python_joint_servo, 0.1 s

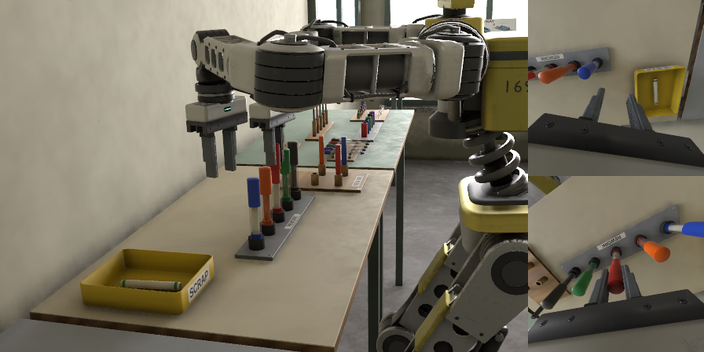R joints 92 13 -92 98 -88 89 -80, 390 13 148, 0 0 -100, 26 97 0, 23. L joints 95 51 -89 105 -86 94 -147, 435 216 183, 0 0 -100, 37 93 0, 40. Torso joints 380. Base. Camera 73 1201 464, 27 -92 -28, -96 -26 -5
right.servo_j([1.603, 0.235, -1.598, 1.716, -1.542, 1.546, -1.396])
right.gripper.move(0.023)
left.servo_j([1.651, 0.885, -1.550, 1.838, -1.499, 1.636, -2.562])
left.gripper.move(0.040)
torso.move(0.380)
base.move(0.000, 0.000, 0.000)

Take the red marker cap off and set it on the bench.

right.servo_j([1.642, 0.249, -1.562, 1.734, -1.498, 1.585, -1.413])
right.gripper.move(0.013)
left.servo_j([1.651, 0.885, -1.550, 1.839, -1.499, 1.637, -2.561])
